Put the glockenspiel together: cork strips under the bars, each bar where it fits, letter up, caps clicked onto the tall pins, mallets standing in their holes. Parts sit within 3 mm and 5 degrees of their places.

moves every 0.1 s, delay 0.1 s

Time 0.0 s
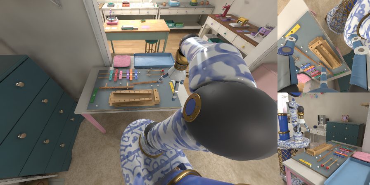C554 R549606338500600500411500454142t500418647i571541647m429541647e529529260

hold
Rt500506500i495497500m505497500
R500499500t500512500i490494500m510494500
Rt500511500i490494500m510494500
Rt500509499i491495499m509495499
Rt500506500i491495500m509495500
Rt500505500i490495500m510495500
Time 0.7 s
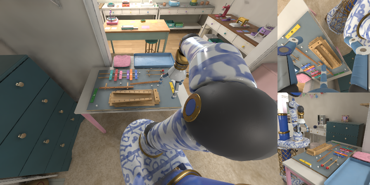C554 R549606338500600500411500454119t500432647i558533647m442533647e529529260

Rt500506500i490494500m510494500
Rt500507500i490494500m510494500
Rt500508500i490494500m510494500
Rt500508500i490494500m510494500
Rt500508500i490494500m510494500
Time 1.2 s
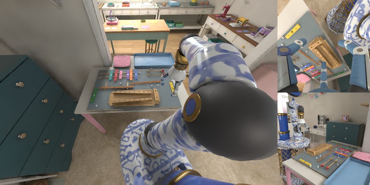C554 R549606338500600500411500454086t500443647i542524647m458524647e529529260

Rt500508500i490494500m510494500
Rt500509500i489494500m511494500
Rt500510500i489494500m511494500
Rt500512500i490494500m510494500
Rt500512500i495497500m505497500
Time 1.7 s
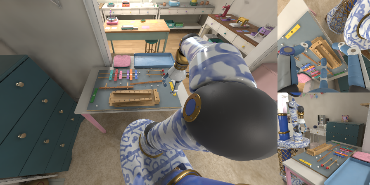C554 R549606338500600500411500454057t500456647i528516647m472517647e529529260

Rt500512500i496498500m504498500
Rt500506500
Rt500507498i489493496m511493496
Rt500503500i499500500m500499500
Rt500504499i496498498m503498498
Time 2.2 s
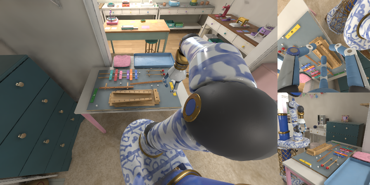C554 R549606338500600500411500454032t500471646i519511645m481511645e529529260

Rt500510497i492495496m509495496
Rt500502501i504502501m497502501
Rt500499501
hold
hold
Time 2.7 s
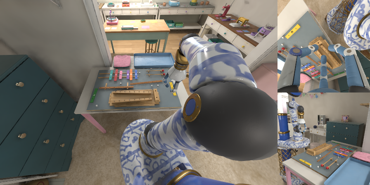C554 R549606338500600500411500454034t500474646i521512646m479512646e529529260

hold
B502503495
B507512484
B514525468
B521536453
B527544441
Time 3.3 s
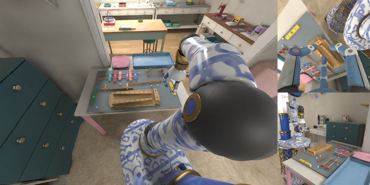C554 R549606338500600500411500454038t500473646i523514647m477513647e526529260

B531549433
B533552428
B533552428
B531550432
B527544441
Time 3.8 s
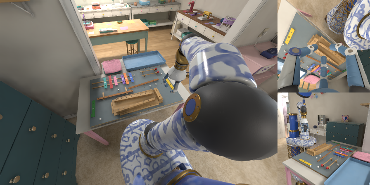C554 R549606338500600500411500454038t500473646i523514647m477513647e529529260

B521536453
B514524468
B507513483
hold
hold
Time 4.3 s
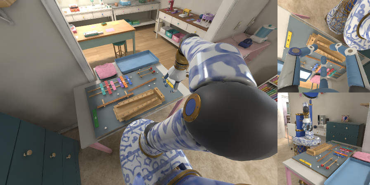C554 R549605338500600500411500454038t500473646i523514647m477513647e529529260

hold
hold
hold
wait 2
R500500501500502500500
R499500503500506500500
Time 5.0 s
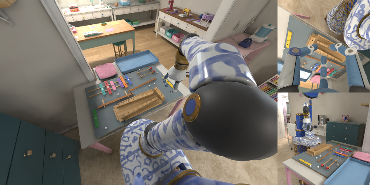C554 R549606338500600500411500454038t500473646i523514647m477513647e529529260

R499500506500509499500
R498501508501512499500
R498501509501516499500
R498501511501519499500
R497502513502522499500
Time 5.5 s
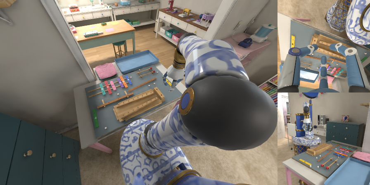C554 R548606342501600501403502475038t500473646i523514647m477513647e527529264

R496503515502525499500
R496503516502527499500
R495504518503530499500
R494505519503533499500
R494506520503535500500
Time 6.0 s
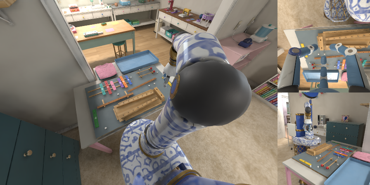C554 R546608350504600503403503524038t500473646i523514647m477513647e524528272

R493507522504537500500
R492508523504539500500
R492509524505541501500
R491511525505542502500
R490512525505543502500
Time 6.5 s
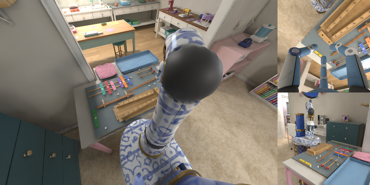C554 R542611361507600505436500577038t500473646i523514647m477513647e522528280

R489513525505545503500
R490514525506546504500
R489516524506546504500e498505521
R488516524505546504500e499505522
R488517524505546505500e498506522
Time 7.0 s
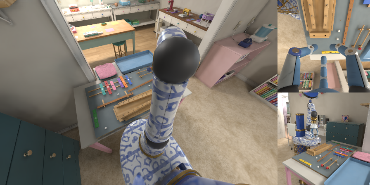C554 R537619374507599508512491599038t500473646i523514647m477513647e519530293

R488518524505546506500e498507522
R487520522505545507500e498508521
R487520521505545507500e499508520
R487520520504544507500e499508520
R488519519503543507500e500509519
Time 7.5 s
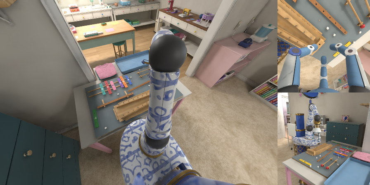C554 R529630387504599511586491550038t500473646i523514647m477513647e518535308

R488519518503541508500e500509518
R487519517503540508500e501509517
R488519515502539508500e501509517
R489518513501536507500e501509515
R490517513501534507500e501509514
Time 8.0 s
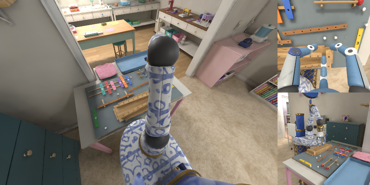C554 R523640397499599513598504479038t500473646i523514647m477513647e518541317

R490515511501531507500e501508513
R491515510500528507500e502507512
R492513508500525506500e502507510
R493511508500523505500e501507509
R493509506500519504500e501506507
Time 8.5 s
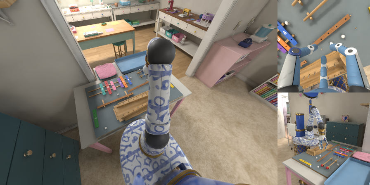C554 R518648402495599514573514433038t500473646i523514647m477513647e519545323

R495508505500515504500e501504506
R497507504500512503500e501504505
R497505503500509502500e501503504
R498502502500506502500
hold
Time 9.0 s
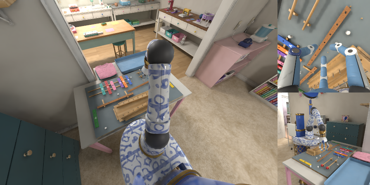C554 R515652404493599515554517418038t500473646i523514647m477513647e519547326

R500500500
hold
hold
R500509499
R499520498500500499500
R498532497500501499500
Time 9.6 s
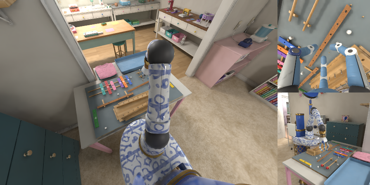C554 R515654404492599515553517417038t500473646i523514647m477513647e519548328

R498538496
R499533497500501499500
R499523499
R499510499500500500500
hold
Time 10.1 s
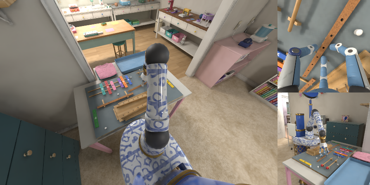C554 R514669403494599515552516416038t500473646i523514647m477513647e518553333

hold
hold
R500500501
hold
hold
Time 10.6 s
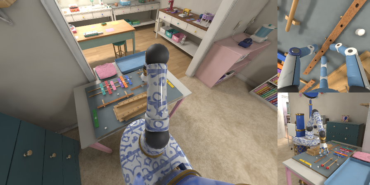C554 R514670403494599515552516416038t500473646i524514647m477513647e518553333

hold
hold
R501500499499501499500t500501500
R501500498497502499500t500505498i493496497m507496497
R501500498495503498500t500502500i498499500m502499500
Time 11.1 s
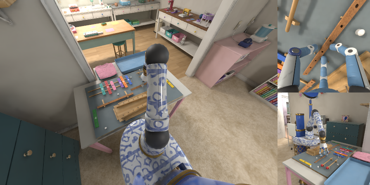C554 R515670403495599514551515416038t500473646i523514647m477513647e517554334

R502500497493503497500t500503499i495497498m505497498
R502500497492503497500t500509497i488493495m512493495
R502500497492504497500t500500501i499499500m501500500
R501501498495503498500t500505499i494496498m506496498
R500503499497502499500t500495503i507504504m492505504
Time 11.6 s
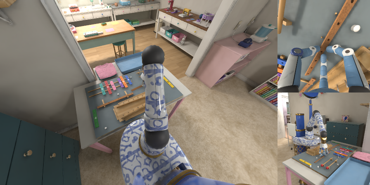C554 R516670401499600503547503412017t500481644i514508643m487507643e514556336

Rt500497501
Rt500496502m492505504
Rm491505504
Rt500499500i501501500m495502502
Rm498500500
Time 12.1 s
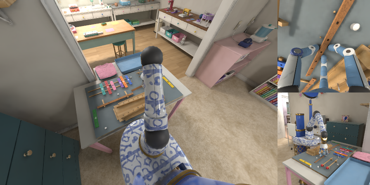C554 R516671401500600500545500411032t500476647i520512647m479513647e513558337

hold
hold
R500500500500501499500t500501500
R500500500500502500500
R499500500500504500500
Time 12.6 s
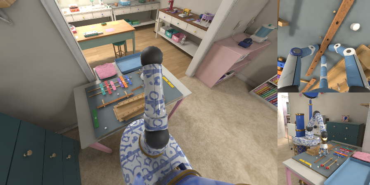C554 R516671401500600500545500411032t500476647i520512647m479512647e513558337

R499501500500506500500
R499501500500505500500m500499500
R500501500500503500500m500499500
hold
R500501500500501500500t500499500
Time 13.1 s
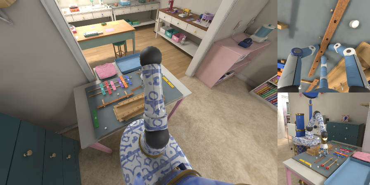C554 R515671401500600500538500408032t500477647i521511646m479513646e512558337

hold
hold
Rt500501500i499500500m501499500
Rt500506498i493497497m507495497
Rt500511496i487493494m513492494
Rt500513495i484491492m516490492
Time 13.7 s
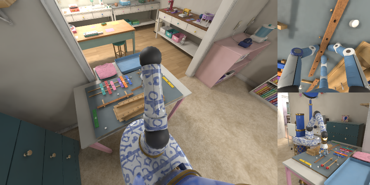C554 R515671401500600500538500407022t500479646i515509644m484511644e512558337

Rm511492494
Ri494494497m506493497
Rt500504499i501497501m498497501
Rt500502500i504499502m496499502
Rt500501500i506499502m494500502
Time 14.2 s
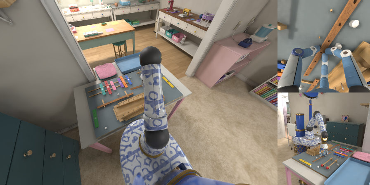C554 R515671401500600500538500407014t500481645i508509643m491509643e512558337

Ri506500502m494500502
Rt500501500
Rt500501500i504500501
Rt500498500i506501501m495501501
Rt500495501i508503502m493503502
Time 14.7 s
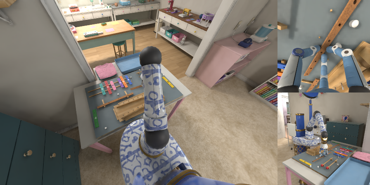C554 R515671401500600500538500407021t500480646i515509645m486510645e512558337

Ri508503502m492503502
Rt500495501
Rt500495501i503502501
Rt500495501i503502501m497501501
hold
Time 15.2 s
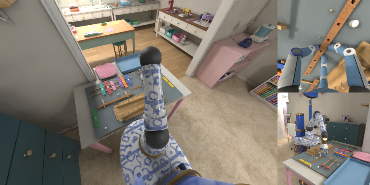C554 R515671401500600500538500407032t500476646i520511646m479512646e512558337

Ri503503501
Rm497501501
Ri504503501
hold
Ri504503501
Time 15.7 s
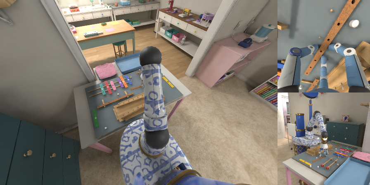C554 R515671401500600500538500407034t500474647i521512646m478513647e512558337

Rt500505500i497499500m503498500
Rm504498500
Rt500506500i496498500m504497500
Rt500506499i496498500m505497500
Rt500506499i496498500m504497500
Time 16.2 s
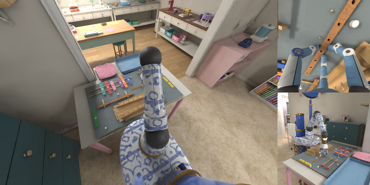C554 R515671401500600501538501407026t500478647i518510646m482510647e512558337

Rt500506499i496498500m505497500
Rt500500499i496497500
Rt500499500i496497500m505497500
R501502500i496497500m506497499
Ri496497500m506497499
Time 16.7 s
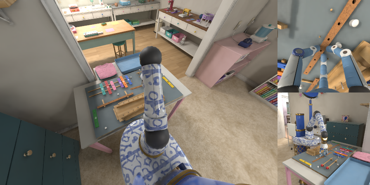C554 R515670401500600500538500407019t500480647i513508647m485508648e512558337

Ri495497500m507497499
Ri495497500
Ri495496499m506496499
Ri494496499m505496499
Ri494495499m505496499
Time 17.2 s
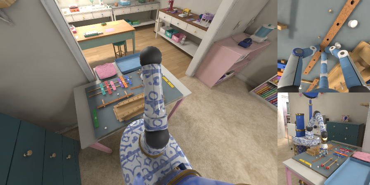C554 R516670401500600500538500407012t500479647i508506648m492506647e512558337

Rt500502499i498497498m502498498
Rt500507497i492494494m507495495
hold
R499498500
R499491500t500506498i493494496m507494496
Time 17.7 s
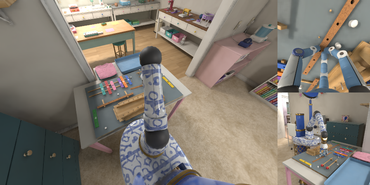C554 R515670401500600500538500407006t500482645i506504646m494504646e512557337

R499483500500499500500t500505498i492495495m508495495
R500476498500497500500t500507498i491494495m509495495
R499472494500489500500t500508497i490494494m510494494
R497471488500479500500i489493493m511494494e509481482
R496476482499470500500t500510496i488493492m512493493
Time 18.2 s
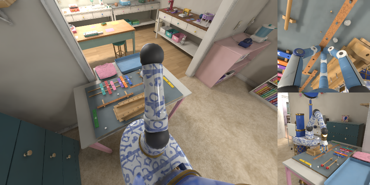C554 R515658398500600501552501415005t500482646i506503646m494503646e514550330

R496484478499463500500t500510495i487492491m513493492
R495492476499460500500t500511495i486492491m513492491
R494496475500459500500t500512494i485491490m514492490
R494497475500458500500
R495498476499459500500
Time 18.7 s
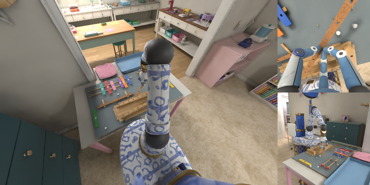C554 R512653386500600501595500470005t500482646i506503646m495503646e518542320

R495499476499459500500
R495499476499459500500
R495499476499460500500
R495499476499459500500
R495500476499459501500e509493486
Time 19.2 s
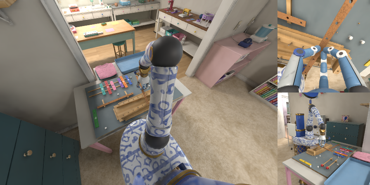C554 R509653373501600501590499543005t500482646i506503646m495503646e520537312

R494500476499459501500e508493486
R495500476499460500500e505494486
R495500476500459500500e503493485
R495500476500459500500e503494485
R495500476499459500500
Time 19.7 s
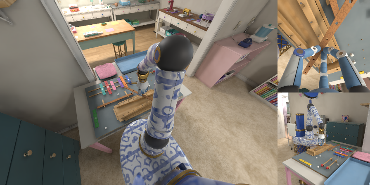C554 R507653362500600501544499590005t500482646i506503646m495503646e523535306

R495501476499460500500
R495501476499460500500
R495501477499461500500
R495502479499465500500
R496502483499472500500
